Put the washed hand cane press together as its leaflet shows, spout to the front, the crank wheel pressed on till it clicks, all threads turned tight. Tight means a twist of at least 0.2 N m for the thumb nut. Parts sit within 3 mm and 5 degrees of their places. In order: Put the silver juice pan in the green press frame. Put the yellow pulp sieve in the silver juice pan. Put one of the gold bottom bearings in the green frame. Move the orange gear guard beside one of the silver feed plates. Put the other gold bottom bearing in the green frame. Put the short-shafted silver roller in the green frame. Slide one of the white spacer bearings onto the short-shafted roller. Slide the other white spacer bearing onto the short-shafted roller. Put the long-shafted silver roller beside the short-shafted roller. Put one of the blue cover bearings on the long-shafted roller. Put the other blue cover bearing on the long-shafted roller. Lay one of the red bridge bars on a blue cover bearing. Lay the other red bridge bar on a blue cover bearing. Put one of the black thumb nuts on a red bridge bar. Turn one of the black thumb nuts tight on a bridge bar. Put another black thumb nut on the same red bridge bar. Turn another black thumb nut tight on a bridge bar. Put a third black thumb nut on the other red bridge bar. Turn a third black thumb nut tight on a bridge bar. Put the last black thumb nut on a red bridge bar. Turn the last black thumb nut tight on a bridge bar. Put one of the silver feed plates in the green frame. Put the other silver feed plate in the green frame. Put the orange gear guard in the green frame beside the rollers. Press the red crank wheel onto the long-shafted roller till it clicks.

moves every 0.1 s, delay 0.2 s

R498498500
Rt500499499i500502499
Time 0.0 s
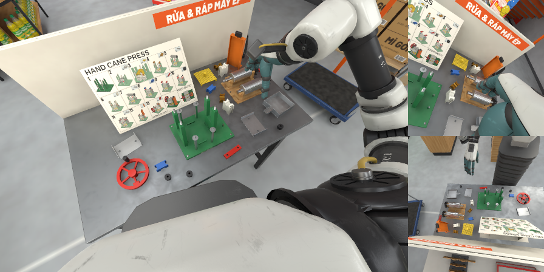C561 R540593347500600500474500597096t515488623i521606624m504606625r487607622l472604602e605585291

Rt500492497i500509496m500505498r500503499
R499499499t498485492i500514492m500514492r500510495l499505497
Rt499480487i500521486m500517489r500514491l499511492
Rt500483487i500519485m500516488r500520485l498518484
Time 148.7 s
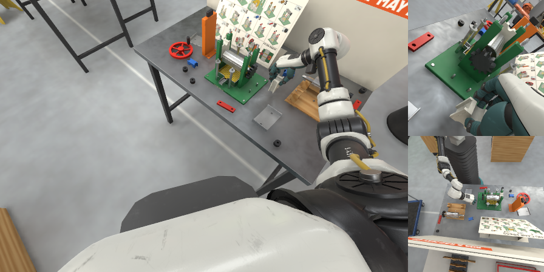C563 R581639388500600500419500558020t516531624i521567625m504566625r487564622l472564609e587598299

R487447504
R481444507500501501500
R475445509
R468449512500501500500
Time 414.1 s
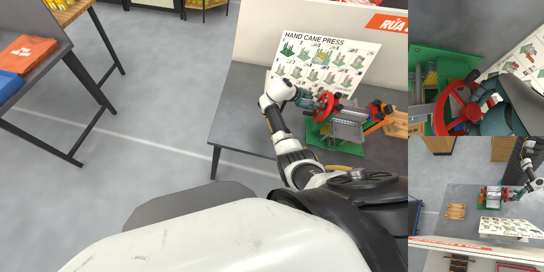C561 R622645366596502474515579560032t516525624i524572625m507572625r490543556l478542551e567619289

Ri499508500m500507500r500500504l500499503
Ri499506500r500499503
Rr500500502l500500502
Rm500501501r500500502
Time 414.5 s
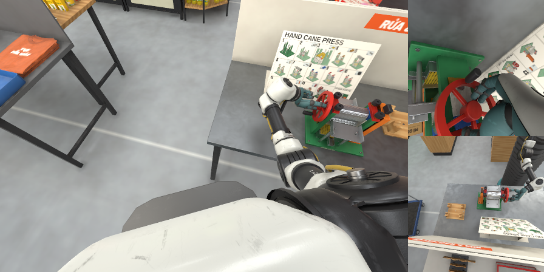C561 R622644366596502474515579560049t515516624i524579625m506582625r490541562l478540556e567619289

Rm500500501r500500502
Ri499503500m500499501r500500502l501500502
hold
R498500499i499502500m501498500
R489500502
R479500505t500501501i499501501m501498500
R470499507i500498501m500497500
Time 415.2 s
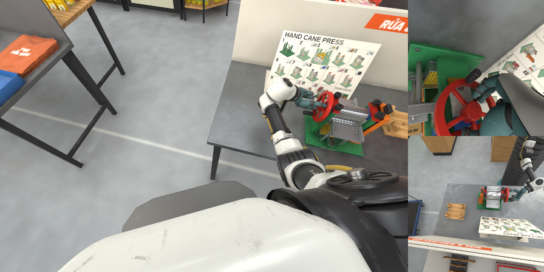C561 R622645366596502474515579560051t515516624i524581625m506582626r490541565l479539559e567619289

R467496507t500492500i501504500m500505500
R472487506t500480500i501516500m500518500
R479476504t500472499i501524499m500527500
R483469503t500479498i500519498
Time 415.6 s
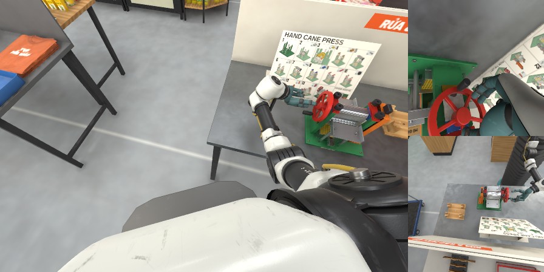C561 R610645369596502474515579560050t515515625i523582626m507580625r490541566l479539559e558619292

R483468503
R485472503
R488478502
R493486501t501499500
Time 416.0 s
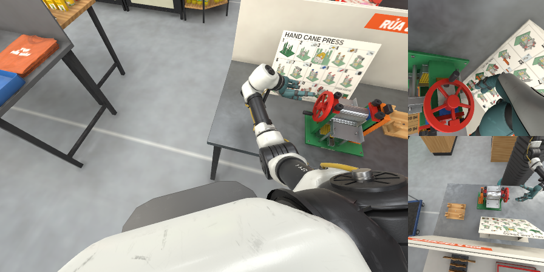C561 R602633371596502474514579560096t515488623i524605624m507606626r490541566l479539559e554618295

Rt502499500
hold
Rt499500500
hold
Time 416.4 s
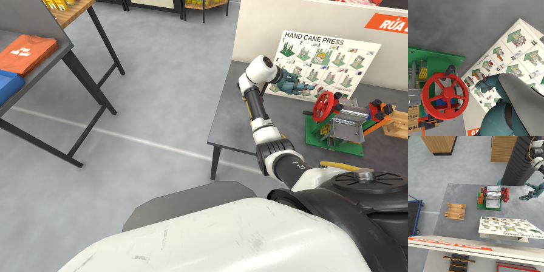C561 R599627372596502474515579560096t516488623i524606624m507607626r490541566l479539559e552617296

hold
R499498498
hold
hold
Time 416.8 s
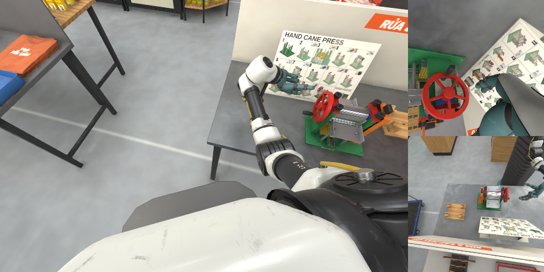C561 R599628372596502474515579560096t515488623i524606624m507607625r490541566l479539559e552617296

hold
hold
hold
hold
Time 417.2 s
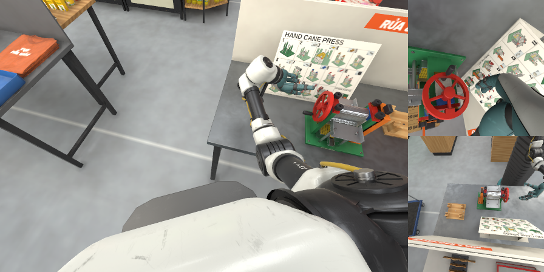C561 R599628372596502474515579560096t515488623i524606624m507607625r490541566l479539559e552617296

done
